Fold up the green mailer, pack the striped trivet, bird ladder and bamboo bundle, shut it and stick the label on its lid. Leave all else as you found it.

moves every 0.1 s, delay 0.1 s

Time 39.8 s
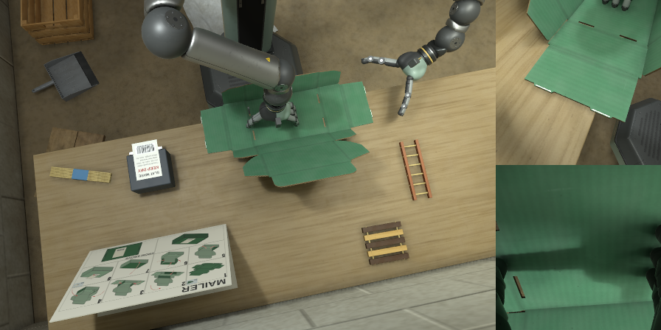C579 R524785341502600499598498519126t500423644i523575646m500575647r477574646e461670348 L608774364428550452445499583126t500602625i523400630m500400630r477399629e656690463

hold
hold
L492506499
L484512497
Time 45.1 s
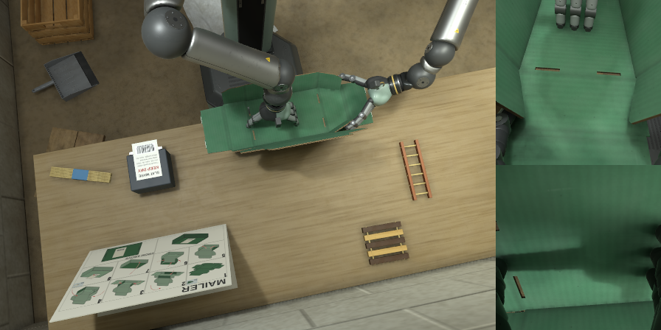C579 R524785341502600499598498519126t500423644i523575646m500575647r477574646e461670348 L579778353415550483480500598126t500577641i523417640m500414640r477437649e651697432

L499500500500500500500t500486506m500511504r500512502
Lt500489505i500510505m500508503r500509501e499496498
Lt500483506i500516507m500513506r500512498
Lt500482505i500517507m500514506r500512497
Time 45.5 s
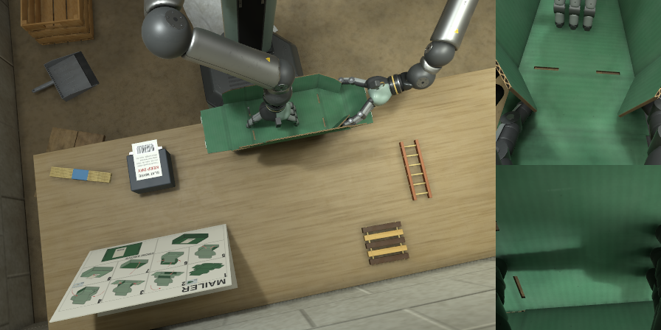C579 R524785341502600499598498519126t500423644i523575646m500575647r477574646e461670348 L579778353415550482480500598120t500565647i523428646m500427645r477450651e651696431

Lt500478504i500520504m500517506r500514496
Lt500482501i500516501m500513503
L498499500t500489499i500512499m500509501
Lt500497497m500505499
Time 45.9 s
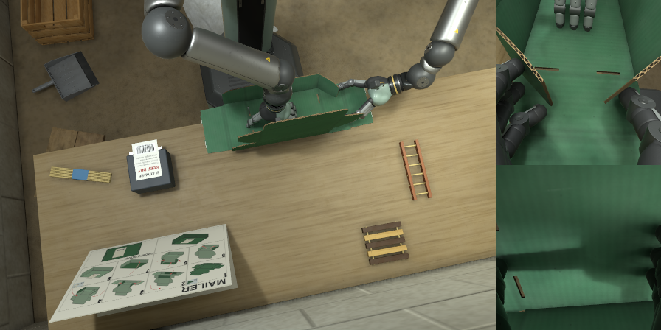C579 R524785341502600499598498519126t500423644i523575646m500575647r477574646e461670348 L579778353415550483480500598084t500546650i523446649m500444650r477463647e651696431

Lt500502496i500505498m500502498r500502499
Lt500504497m500501498
Lt500505497i500504499m500501498r500502500
Lt500501498i500506499m500503498r500504500
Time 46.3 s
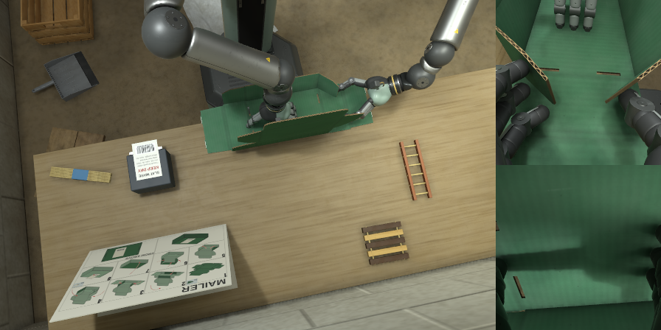C579 R524785341502600499598498519126t500423644i523575646m500575647r477574646e461670348 L579778353415550483480500598084t500550647i523448647m500447648r477465646e651696431

Lt500499499i500506500m500503499r500504500
L495500500i500502500m500501500r500501500
L489500499t500499501i500498500m500498501r500498500
L482499497t500501501i500497500m500497501r500496500
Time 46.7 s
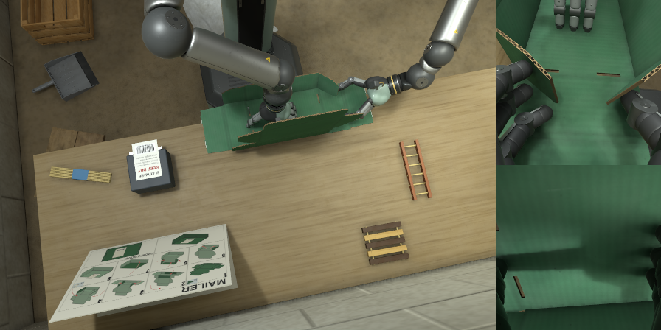C579 R524785341502600499598498519126t500423644i523575646m500575647r477574646e461670348 L577778353415550483480500598084t500550646i523450647m500448648r477467646e650696431

L476499496i500497501m500497501
L473500496t500502501i500497501m500497501r500497500
L475500496t500502500i500498500r500497500
L477500496t500506500i500495500m500494500r500493500
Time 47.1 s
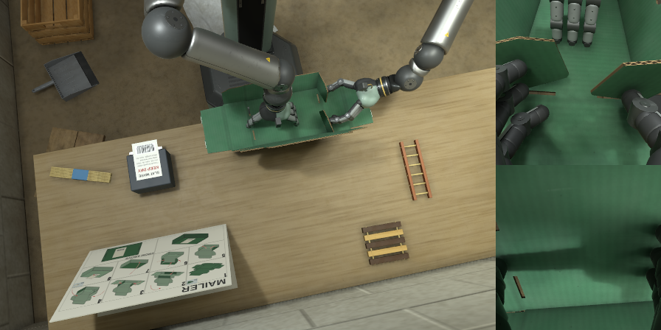C579 R524785341502600499598498519126t500423644i523575646m500575647r477574646e461670348 L568778351415550483480500598089t500552647i523446647m500445648r477464646e649698427

L479500496t500511499i500491499m500491499r500488500
L480499496t500511498i500490499r500486500
L480499497t500510497i500491499r500486500
L483500498i500499499m500498498r500488500
